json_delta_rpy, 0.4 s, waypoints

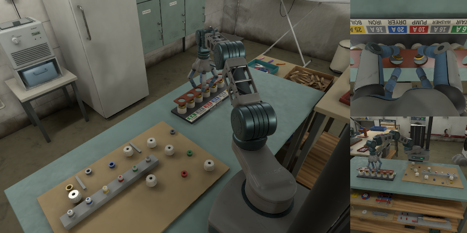R 627 -383 102, 0 1 -100, 72 70 0, 67, tips 0 -43 157, 43 0 157, 0 43 157, -43 0 157. Base. Camera -34 474 771, 56 -54 -64, -72 -69 -4

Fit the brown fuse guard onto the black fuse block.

{"arm": {"position": {"x": 0.0, "y": 0.4, "z": -26.1}, "rotation": {"roll": -0.1, "pitch": -0.1, "yaw": 0.0}, "grip": 0.32, "thumb": {"thumb_x": 0.0, "thumb_y": 28.0, "thumb_z": -11.0}, "index": {"index_x": -43.0, "index_y": 0.0, "index_z": -21.0}, "middle": {"middle_x": 0.0, "middle_y": -43.0, "middle_z": -21.0}, "ring": {"ring_x": 43.0, "ring_y": 0.0, "ring_z": -21.0}}}
